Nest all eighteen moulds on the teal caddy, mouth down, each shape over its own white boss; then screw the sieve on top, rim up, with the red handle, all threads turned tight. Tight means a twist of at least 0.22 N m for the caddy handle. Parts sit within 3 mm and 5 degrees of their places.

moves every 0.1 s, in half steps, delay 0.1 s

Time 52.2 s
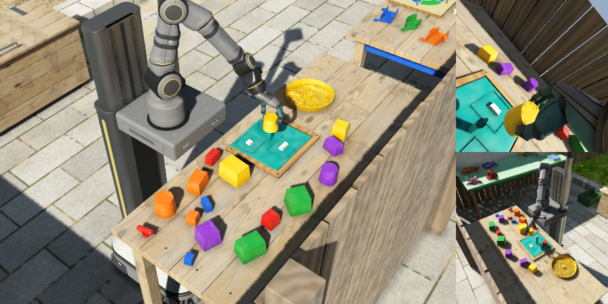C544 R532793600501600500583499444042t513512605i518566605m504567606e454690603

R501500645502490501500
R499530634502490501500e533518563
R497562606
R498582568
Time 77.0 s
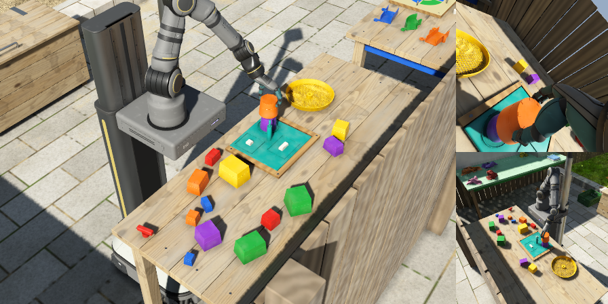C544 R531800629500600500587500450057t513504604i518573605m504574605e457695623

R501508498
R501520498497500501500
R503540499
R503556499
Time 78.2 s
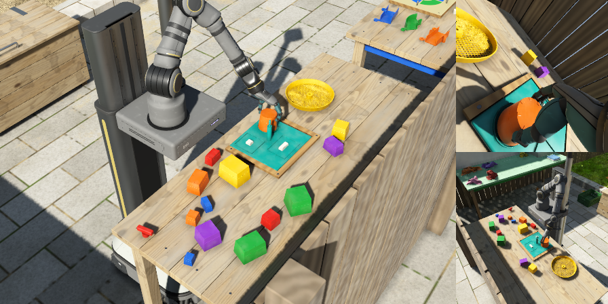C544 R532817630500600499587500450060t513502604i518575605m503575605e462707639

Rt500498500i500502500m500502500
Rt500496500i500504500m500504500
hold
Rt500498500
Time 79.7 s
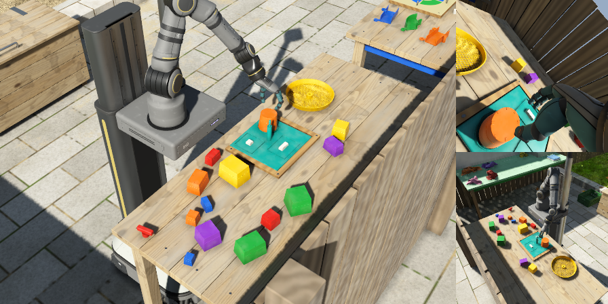C544 R532799625500600500587500450043t513512604i518567605m503567605e457695623

R509474363500498500500t500499500i500499500m500499500
R502488356500494500500t500503500i500497500m500497500
R495492354500492500500t500503500m500498500
R482494354500488500500t500501500i500498500
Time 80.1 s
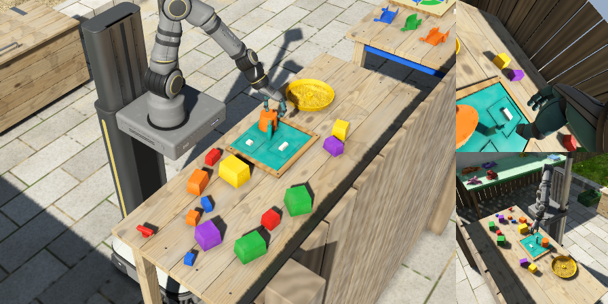C544 R534794603500600500588500452035t513515604i518563605m503563605e455691610

R474494360500484500500t500501500i500499500m500499500
R473496389500486500500t500506499i499496499m500497500
R477498420500488500500t500501500i500499500m500499500
R482498444500490500500t500505499i500497499m500499499
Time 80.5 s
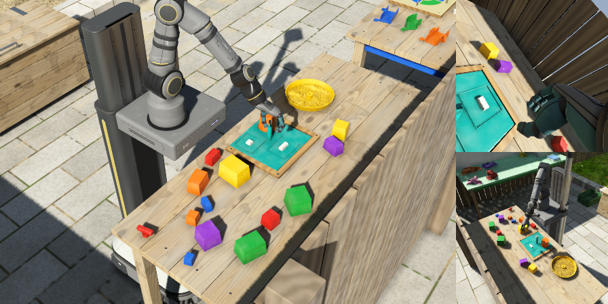C544 R531793583500600500591500459029t513519604i518559605m503561605e453690602

R483498455500492500500t499498500i500502500m500499500
R483498459498492499500m500499500
R485498460498492499500m500500501
R482498457500490500500
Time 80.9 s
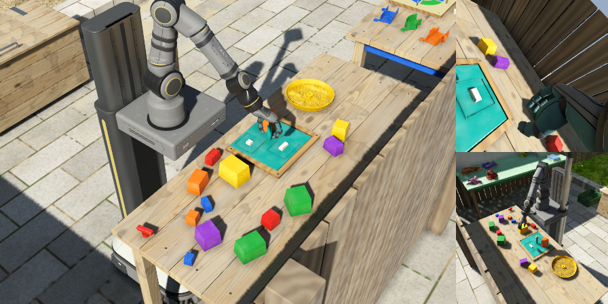C544 R528793576500600500593500463030t513518604i518560605m503561605e451690599

R465498437500484500500
R445496414502476501500
R423496397501466503500
R408496392501460503500
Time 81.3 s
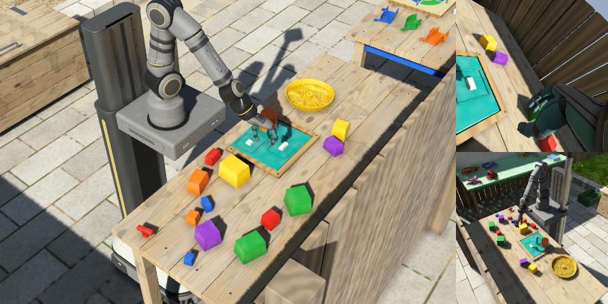C544 R522793565501600499596499472031t512518604i518561605m503561605e448689595

R396496397499456502500e504502487
R390496403500454500500e524504489
R383496412500452500500
R379498417502450501500
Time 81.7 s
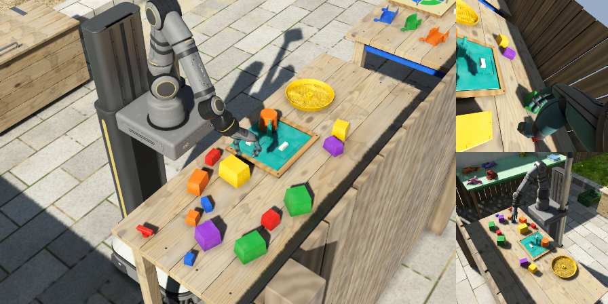C544 R507792549500600499600500496031t512518604i518561605m503561605e448690593

R377502422502450501500
R380508427502452501500
R388532434502454501500
R401562442502460501500
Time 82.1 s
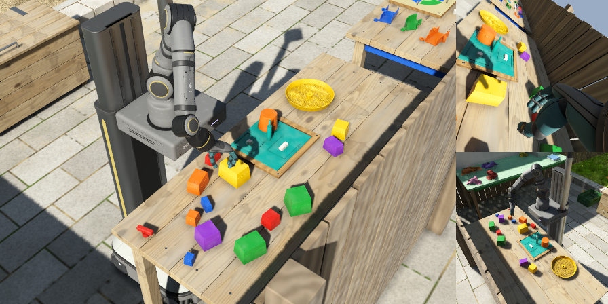C544 R488793537500600499597500523031t512518604i518561605m503561605e460693588

R428596457502470501500
R454620473501480498500
R477622487
R489610495500496500500
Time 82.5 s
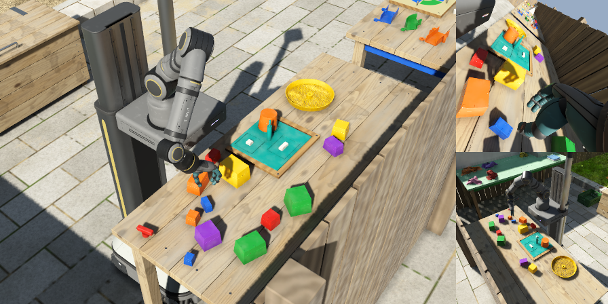C544 R476807530500600500592500539031t512518604i518561605m503561605e472704571

R496578499
R497546501
hold
hold
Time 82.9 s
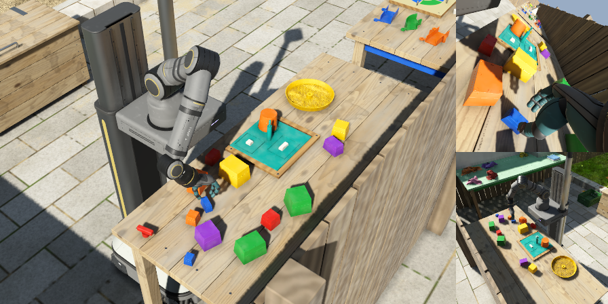C544 R475819530500600500592500540031t512518604i518561605m503561605e476714562

R500502500
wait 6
R500500500
hold
hold
R500506500
R500514500
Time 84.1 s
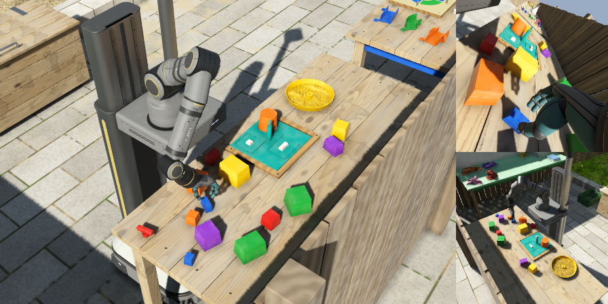C544 R475820530500600500592500540031t512518604i518561605m503561605e476714562

R500526500
R502534501t500502501i500498501m500497500
R500538500t500504501i500496501m500494500
R500536500t500505500
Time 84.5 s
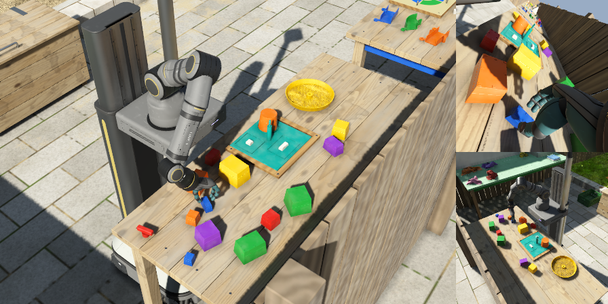C544 R476824530500600500592500540029t512518604i518560606m503560606e477716560

Rt500506500i500493500m500494500
R501514498t500506500i500493500m500494500
Ri500493500m500494500
Rt500503499i500497499m500499499
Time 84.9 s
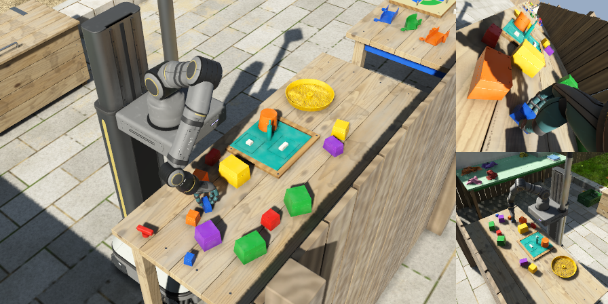C544 R476828530500600500592500540019t512522605i518554606m503553606e478719558

R500502500t501508497i500495497m500499498
Rt501514496i500493497m500498498
R500496500i500492497m500496498
R500468500m500496499
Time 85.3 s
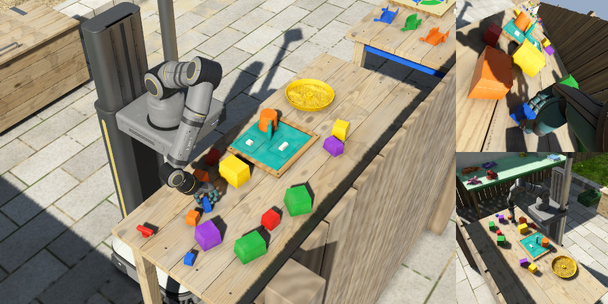C544 R475828530500600500592500540018t512523604i518553605m503553605e478720558

R502434501
R509400505500502500500i499492498e486432560
R524382511500506500500e478418579
R554400529500518500500e477420594
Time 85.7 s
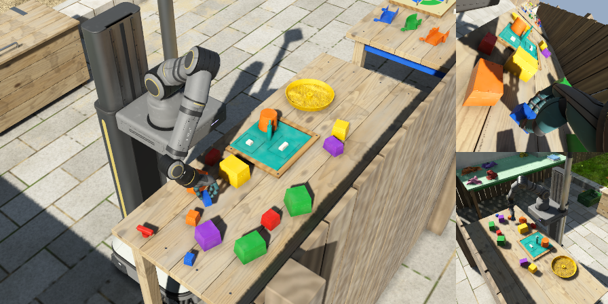C544 R476818531500600500592500539017t512523604i518553605m503554605e476714562

R586430547501528498500
R613466562501536498500
R625488570501540498500
R630500575500542500500
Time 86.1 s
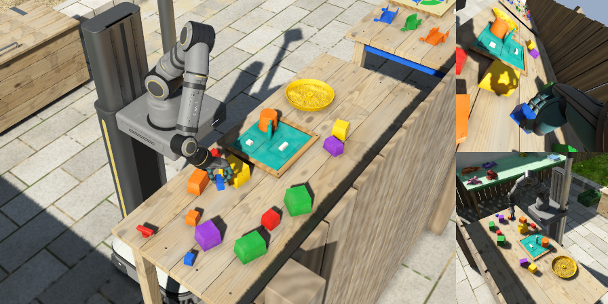C544 R490807538500600499597500525017t512523604i518553606m503554605e473702577

R628506579502544501500
R624506586501544498500
R618508593501546498500
R611508601501548498500e495490563
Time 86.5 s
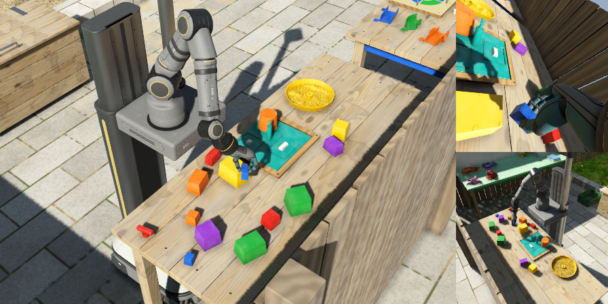C544 R510808550500600499600500502017t512523604i518553606m503554605e471697588

R603508607500548500500e504496568
R597508614502550501500e513504581
R589510619502550501500
R581510625502552501500
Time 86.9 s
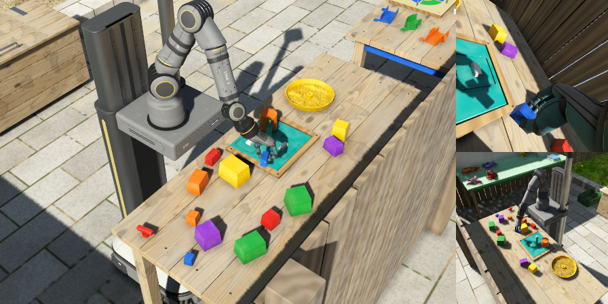C544 R527809567500600499597500475017t512523604i518553606m503554605e471696599

R573510631500552500500
R567512636501552498500
R563516635501548498500
R549534611501538496500
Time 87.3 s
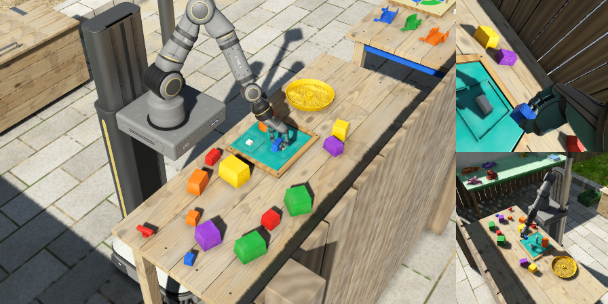C544 R539811587499600500586501449017t512523604i518553606m503554605e473701619

R534550581501528496500
R517548545
R509532519
hold
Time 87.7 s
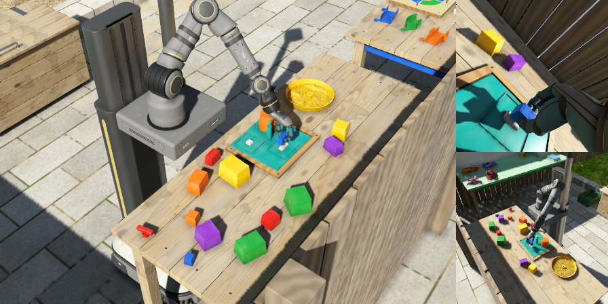C544 R544818600500600500577500436017t512523604i518553606m503554605e474713637

hold
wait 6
R499500496
hold
hold
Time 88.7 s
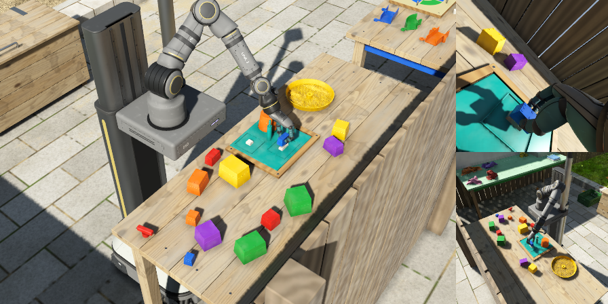C544 R544819600501600500577500436017t512523604i518553606m503554605e475714639

R499498497
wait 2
R501504498502498501500
R503510499502494501500
R503518499504492501500
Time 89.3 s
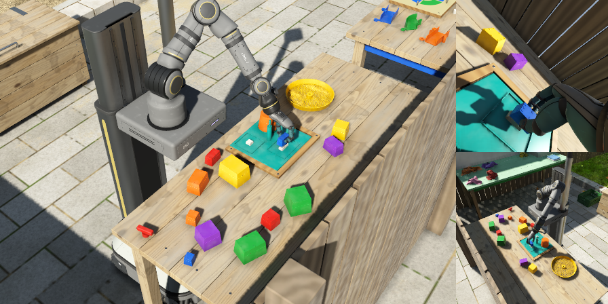C544 R544819600500600500577500436017t512523604i518553606m503554605e475714638

R503522499
R501528498502496501500
R501530498t501509497i500494498m500497499
R501524498t500503499i500498499m500499499
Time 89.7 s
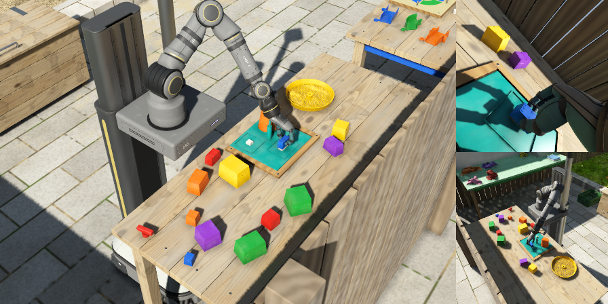C544 R545823600500600501579501439017t512523604i518553606m503554605e478715637

Rt500499500i500501500m500501500
Rt500499500m500502500
Rt500498500i500502500m500502500
Rt500498500i500503500m500503500
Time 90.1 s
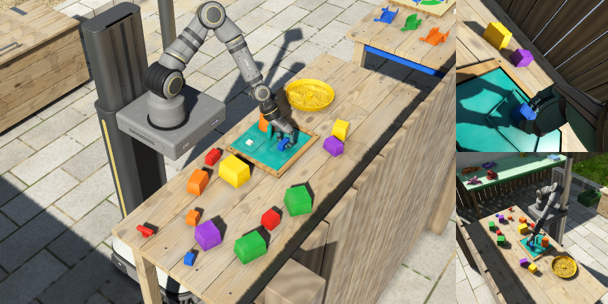C544 R545826600500600501579501439021t512521604i518555606m503555605e480717637

Rt500497500i500503500m500503500
Rt500499500i500503500
hold
hold
hold
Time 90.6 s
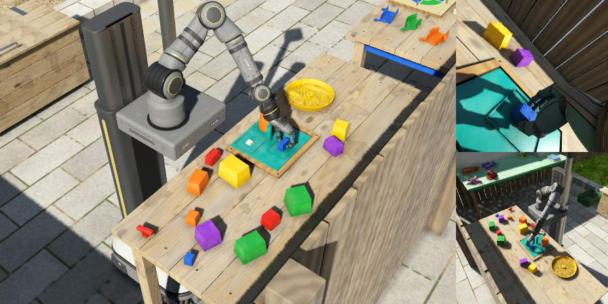C544 R545826600500600501579501439026t512519604i518559606m503558605e480717637

R499478497t501498500i500502500m500503500
R499458497
R499442497
R499444497
R499460497
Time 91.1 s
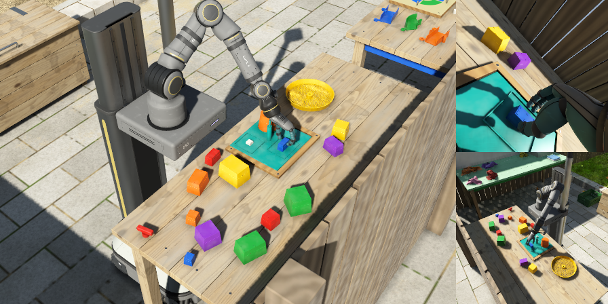C544 R545821600500600501580501439030t513518604i518560606m503561605e477714636

R501478498
R501490498
hold
hold
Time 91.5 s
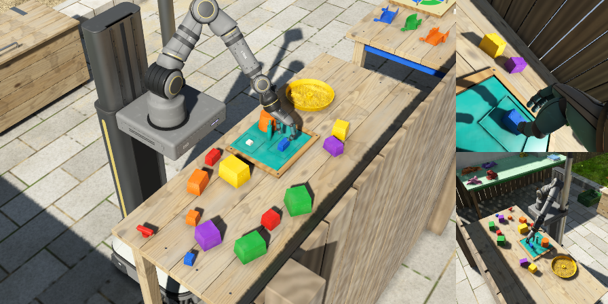C544 R545816600500600502579501439030t513518604i518561606m503561605e474711635

hold
B499503500
B498511500
B496523500
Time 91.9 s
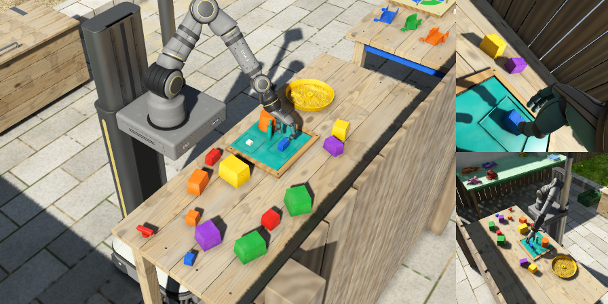C544 R545816601500600502579501439030t513518604i518561606m503561605e474711635

B493535500
B491545499
B489553499
B488559500
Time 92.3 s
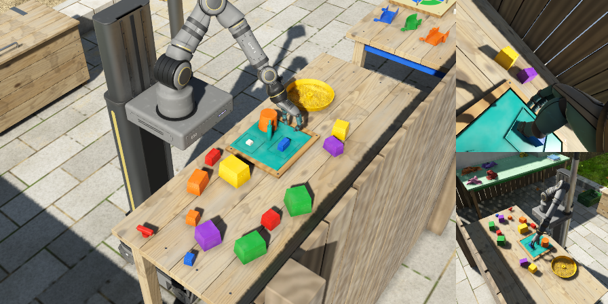C544 R552816615500600502579501439030t513518604i518561606m503561605e481711648

B488562500
B488563499
B488562499
B488559500
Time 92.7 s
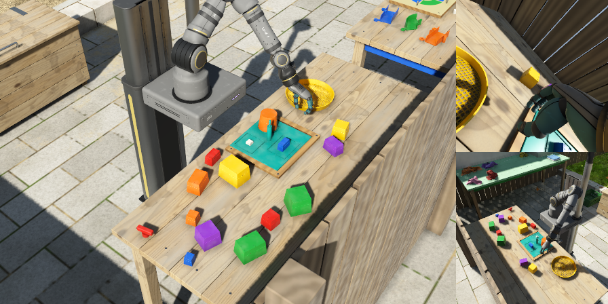C544 R565816640500600501579501439030t513518604i518561606m503561605e493711672

B489553500
B491545500
B493535500
B496523500
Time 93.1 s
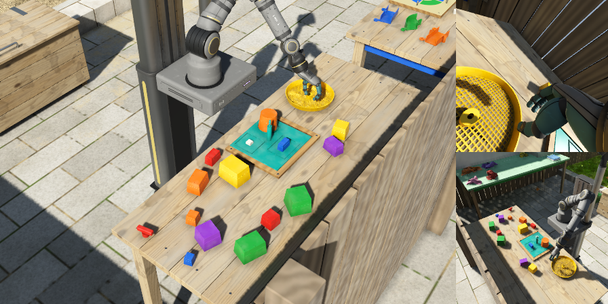C544 R575816660500600501579501439030t513518604i518561606m503561605e504711693

B498511499
hold
hold
hold
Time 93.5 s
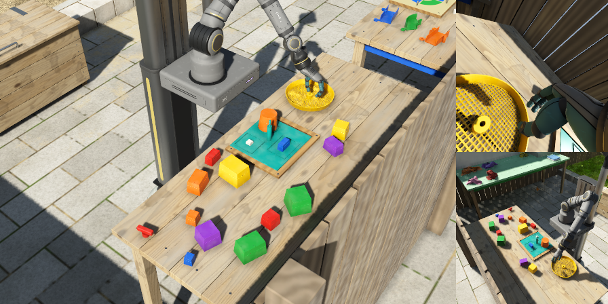C544 R577816663500600502579501439030t513518604i518561606m503561605e507710699

hold
R501496469
R499492435t500498500i500503500m500502500
R496490398500498500500t500496500i500504500m500504500
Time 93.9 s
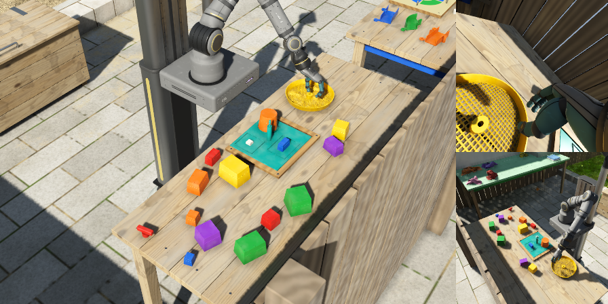C544 R577816662500600501579501439031t513518604i518561606m503561605e507710698

R492490376
R484490363
R477488357500498500500
R469488356
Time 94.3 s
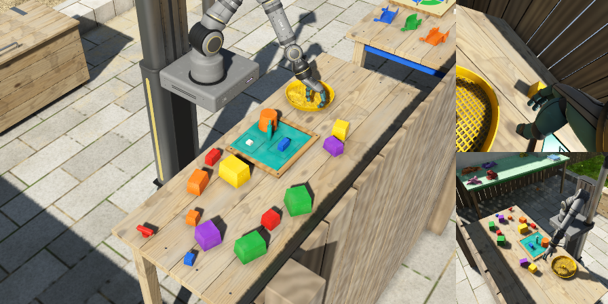C544 R576814643500600501580501440038t513514604i518564606m503565605e512706685

R458486359500496500500
R446486362
R436486367499496497500
R423486376
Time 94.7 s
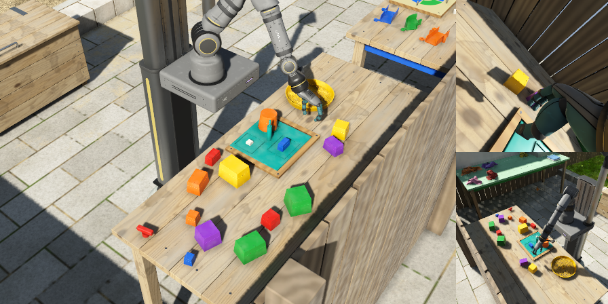C544 R569812621499600501581501441038t513514604i518564606m503565605e512702665

R411486382e450482411
R397488393500498500500e444482424
R387488405
R379488419
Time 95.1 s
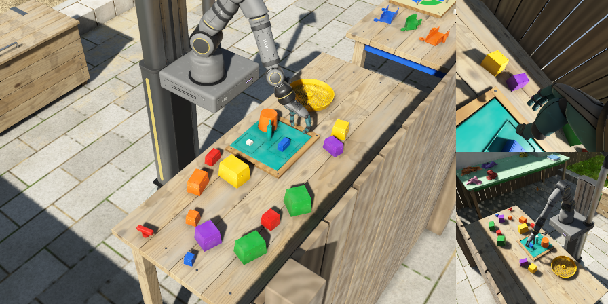C544 R555810603500600501582500442038t513514604i518564606m503565605e505699650

R373488430500498500500
R367490442
R362490451500496500500
R359492463
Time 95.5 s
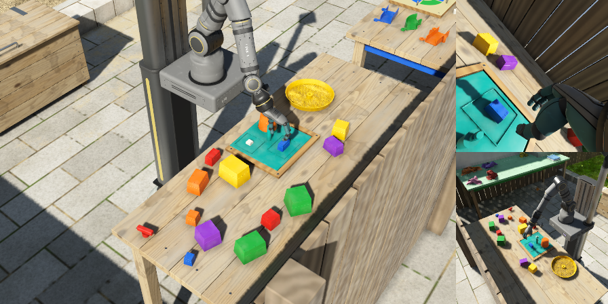C544 R535809591501600500582500443038t513514604i518564606m503565605e495696643

R356492472
R355492481499498502500
R355492487
R356494493
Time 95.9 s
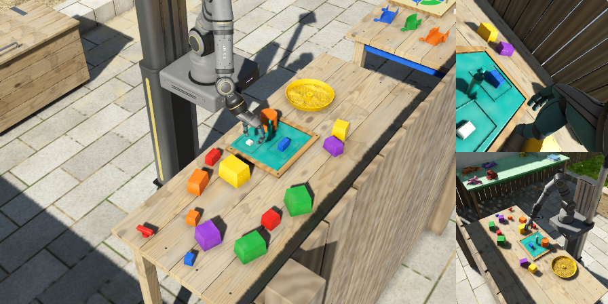C544 R513807587500600500583500444038t513514604i518564606m503565605e487695641

R355496495500498500500
R361512497
R371530498
R403554497
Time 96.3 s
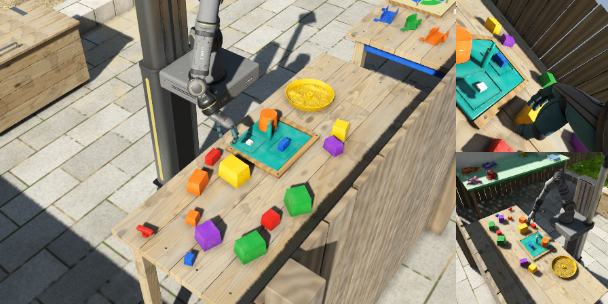C544 R490808586501600500584499445038t513514604i518564606m503565605e482695638

R438568498
R469558499
R488538498
R496518499499500502500
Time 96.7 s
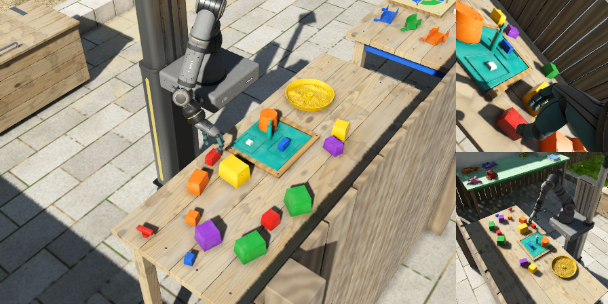C544 R480817586501600500584499445038t513514604i518564606m503565605e481701626

hold
hold
hold
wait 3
R502500501
